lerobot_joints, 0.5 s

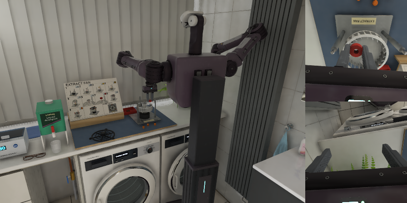R joints -6 132 3 129 -58 29 135, 366 -343 316, 0 0 -100, -9 100 0, 110. L joints 99 27 -111 88 -73 8 156, 522 127 189, 0 0 -100, -10 99 0, 25. Torso joints 904. Base. Camera -956 533 739, 90 -26 -34, -28 -96 0
{"right_j1.pos": -5.5, "right_j2.pos": 132.4, "right_j3.pos": 2.8, "right_j4.pos": 128.5, "right_j5.pos": -57.8, "right_j6.pos": 29.2, "right_j7.pos": 135.0, "right_grip.pos": 100, "left_j1.pos": 99.0, "left_j2.pos": 27.1, "left_j3.pos": -111.0, "left_j4.pos": 87.7, "left_j5.pos": -73.2, "left_j6.pos": 8.4, "left_j7.pos": 156.3, "left_grip.pos": 23, "t1.pos": 904.0, "forward.pos": 0.0, "left.pos": 0.0, "turn_left.pos": 0.0}

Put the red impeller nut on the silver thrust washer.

{"right_j1.pos": -5.2, "right_j2.pos": 132.3, "right_j3.pos": 2.7, "right_j4.pos": 128.7, "right_j5.pos": -57.9, "right_j6.pos": 29.4, "right_j7.pos": 134.9, "right_grip.pos": 100, "left_j1.pos": 103.4, "left_j2.pos": 26.2, "left_j3.pos": -113.6, "left_j4.pos": 77.2, "left_j5.pos": -75.3, "left_j6.pos": 15.4, "left_j7.pos": 150.7, "left_grip.pos": 0, "t1.pos": 902.1, "forward.pos": 0.2, "left.pos": -0.1, "turn_left.pos": 0.0}
